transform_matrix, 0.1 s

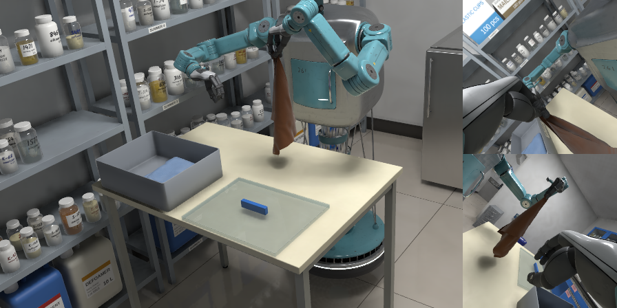R 447 -228 244, 12 49 -86, 21 84 51, 29, tips 15 25 124, 21 69 125, 4 69 125. L 399 35 424, -5 -25 -97, 18 95 -26, 0, tips 8 -52 121, 20 -39 121, 6 -58 130. Base. Camera 1858 1116 953, -66 -61 -44, -63 76 -12
right matrix: -0.969 0.214 0.123 0.447 0.247 0.836 0.491 -0.228 0.002 0.506 -0.863 0.244; gripper: 0.029; thumb: 0.015 0.025 0.124; index: 0.021 0.069 0.125; middle: 0.004 0.069 0.125
left matrix: -0.983 0.176 -0.052 0.399 0.184 0.950 -0.254 0.035 0.005 -0.259 -0.966 0.424; gripper: 0.000; thumb: 0.008 -0.052 0.121; index: 0.020 -0.039 0.121; middle: 0.006 -0.058 0.130
base: 0.000 0.000 0.000

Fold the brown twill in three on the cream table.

right thumb: 0.015 0.026 0.125
left matrix: -0.983 0.176 -0.052 0.399 0.183 0.950 -0.254 0.035 0.005 -0.259 -0.966 0.424; thumb: 0.018 -0.074 0.110; index: 0.019 -0.029 0.115; middle: 0.005 -0.037 0.119
